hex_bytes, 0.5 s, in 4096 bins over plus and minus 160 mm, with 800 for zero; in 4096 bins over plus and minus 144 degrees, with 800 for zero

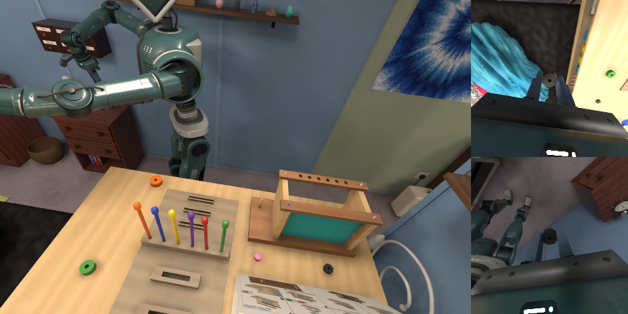R -656 540 1058, 11 98 17, -82 -1 57, 27. L -676 476 387, 0 100 -8, 95 -2 -32, 27. Base. Camera 719, 6 69 72, 100 -9 0

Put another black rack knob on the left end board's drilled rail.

800800800800800800FFFB6A66F5EA80A82C772FFD800800800
